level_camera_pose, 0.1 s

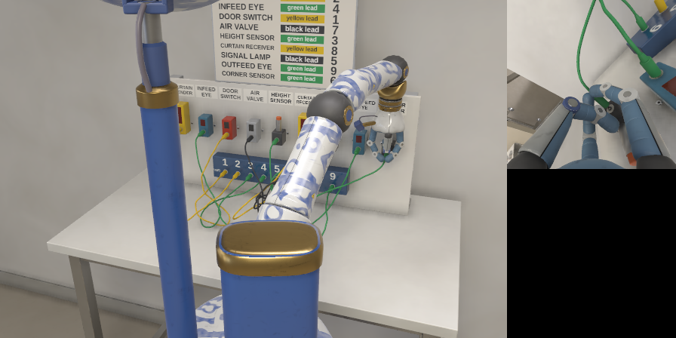R 348 570 1308, 1 100 6, 17 -6 98, 12, tips 0 28 100, 7 1 141, -7 -1 141. Base. Camera 781, -1 41 91, 100 2 0
R587642577501600506517494598012t500500500i500500500m500500500 B500500500

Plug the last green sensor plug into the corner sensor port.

R587642578502600510517490598011i487498492m514500492
